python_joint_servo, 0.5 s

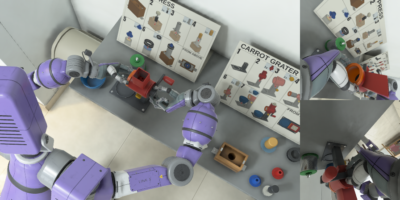R joints 83 48 -51 68 130 -106 137, 491 -185 163, 1 100 0, -65 0 -76, 22, tips 11 28 124, 25 63 125, 6 68 126, -10 43 56. L joints 57 29 -41 116 56 -52 119, 491 -71 161, 0 -100 0, -75 0 66, 66, tips 16 -4 124, 23 -86 125, 6 -84 126, -10 -43 56. Torso joints 468. Base. Camera 85 -427 1369, 29 19 -94, 52 -85 -1
right.servo_j([1.454, 0.843, -0.898, 1.179, 2.274, -1.853, 2.396])
right.gripper.move(0.022)
right.move_thumb(0.011, 0.028, 0.124)
right.move_index(0.025, 0.063, 0.125)
right.move_middle(0.006, 0.068, 0.126)
right.move_ring(-0.010, 0.043, 0.056)
left.servo_j([0.994, 0.505, -0.710, 2.018, 0.985, -0.903, 2.073])
left.gripper.move(0.066)
left.move_thumb(0.016, -0.004, 0.124)
left.move_index(0.023, -0.086, 0.125)
left.move_middle(0.006, -0.084, 0.126)
left.move_ring(-0.010, -0.043, 0.056)
torso.move(0.468)
base.move(0.000, 0.000, 0.000)

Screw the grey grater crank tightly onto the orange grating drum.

right.servo_j([1.458, 0.840, -0.900, 1.170, 2.276, -1.866, 2.395])
right.gripper.move(0.027)
right.move_thumb(0.012, 0.026, 0.124)
right.move_index(0.026, 0.065, 0.125)
right.move_middle(0.006, 0.070, 0.126)
right.move_ring(-0.010, 0.042, 0.056)
left.servo_j([0.990, 0.504, -0.710, 2.021, 0.969, -0.896, 2.070])
left.gripper.move(0.051)
left.move_thumb(0.009, -0.030, 0.122)
left.move_index(0.023, -0.072, 0.125)
left.move_middle(0.007, -0.075, 0.124)
left.move_ring(-0.010, -0.042, 0.056)
